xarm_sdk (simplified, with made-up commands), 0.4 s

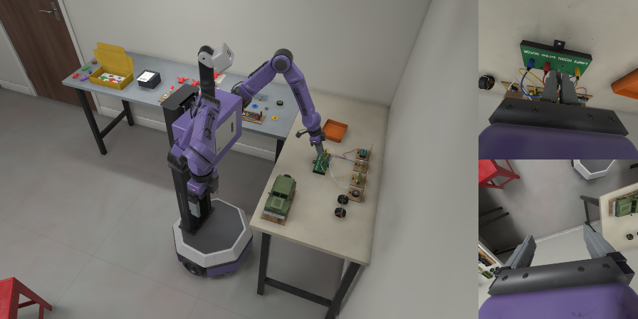R 354 -476 1262, 0 0 -100, 0 100 0, 94. L 504 356 864, 38 6 -92, -17 99 -1, 12. Base. Camera 785 -1008 2134, -35 61 -71, 87 50 0
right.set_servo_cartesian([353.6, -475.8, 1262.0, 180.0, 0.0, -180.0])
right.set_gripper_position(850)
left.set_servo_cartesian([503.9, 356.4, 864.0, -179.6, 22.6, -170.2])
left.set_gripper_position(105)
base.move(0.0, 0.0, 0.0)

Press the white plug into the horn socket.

right.set_servo_cartesian([353.8, -476.0, 1261.9, 180.0, 0.0, -180.0])
left.set_servo_cartesian([514.6, 370.8, 843.5, -180.3, 37.0, -171.3])
left.set_gripper_position(0)
base.move(-0.1, 0.0, 0.0)
